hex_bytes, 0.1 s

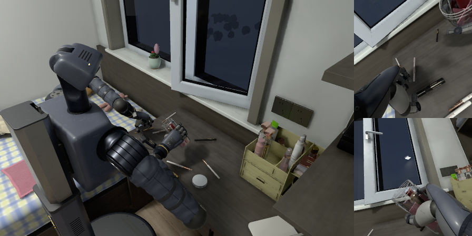R -9 739 953, 16 28 95, 74 -66 7, 35, tips 15 22 125, 20 81 127, 4 64 126, -12 73 121, -28 83 109. L -179 820 1048, 7 99 -7, -75 1 -66, 17, tips 17 -24 106, 17 -69 107, 7 -44 74, -10 -40 66, -21 -39 59. Base. Camera 880, 0 57 82, 100 0 0

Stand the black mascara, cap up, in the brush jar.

800800800800800800C878008008008008008008008008008008008008008008007FF80080D800800800D28800800800800800800800800800800800800800800800800800800
